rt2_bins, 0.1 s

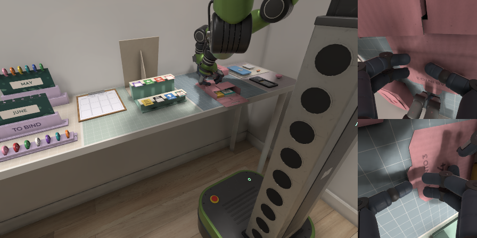R 512 -15 815, -40 7 -92, -90 16 40, 13, tips 0 -15 130, 12 15 131, -12 15 131. L 435 -24 811, 15 -46 -88, 37 85 -38, 20, tips 0 19 129, 12 -18 130, -12 -18 130. Base. Camera -303 576 1199, 74 -39 -55, -48 -88 -3

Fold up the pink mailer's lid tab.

0 126 128 127 127 127 128 228 128 128 128 128 128 128 128 128 128 128 128 128 128 128 128 175 128 128 128 128 128 128 128 128 128 128 128 128
